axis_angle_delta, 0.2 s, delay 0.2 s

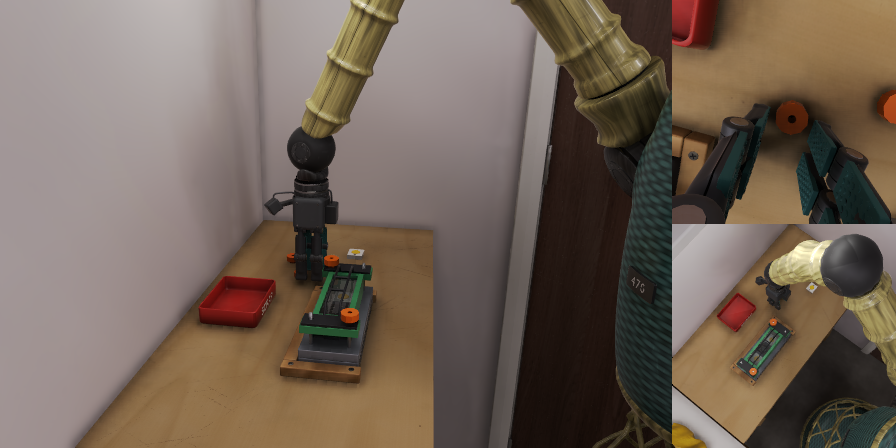R 621 -373 907, 0 0 -100, -20 -98 0, 36. Camera 631 663 1364, -5 -94 -34, -100 5 1

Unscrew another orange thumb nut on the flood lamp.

position: -0.6 1.2 4.3; rotation: 0.01 0.00 -1.00 15.2
